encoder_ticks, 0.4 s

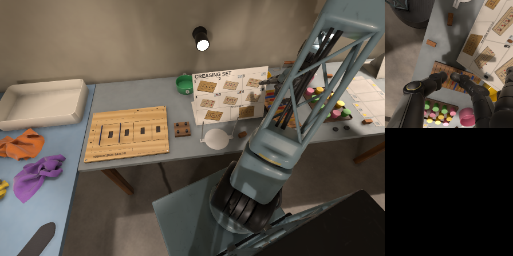R joints 58 28 0 114 4 37 -64, 393 -495 231, 5 0 -100, 100 6 5, 5, tips 0 -15 176, 30 125 157, 0 13 178, -30 124 157. Torso joints 583. Base. Head -25 56. Camera 4 173 922, 50 -23 -83, -42 -91 0
2703,2365,2052,3347,2093,2465,1320,5,0,-15,176,30,125,157,0,13,178,-30,124,157,583,0,0,2048,1763,2689

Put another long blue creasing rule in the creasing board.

2734,2468,2025,3204,2109,2505,1346,6,0,-16,176,30,124,157,0,14,178,-30,124,157,583,0,0,2048,1763,2689
